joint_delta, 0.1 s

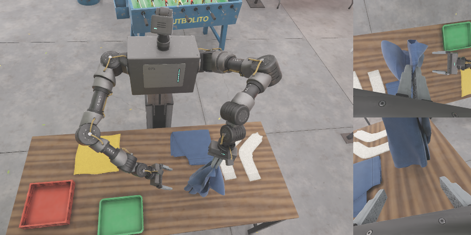R joints 73 22 -116 83 -8 10 66, 547 6 995, 9 78 -62, 99 -12 0, 101. L joints 128 23 -126 91 -53 26 -39, 617 181 1319, 21 -18 -96, -38 -92 9, 5. Torso joints 942. Base. Camera 978 -104 2239, -56 13 -82, 12 99 8

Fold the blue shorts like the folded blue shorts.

R500500500501500500500500 L501500500500499501500497 B500500500
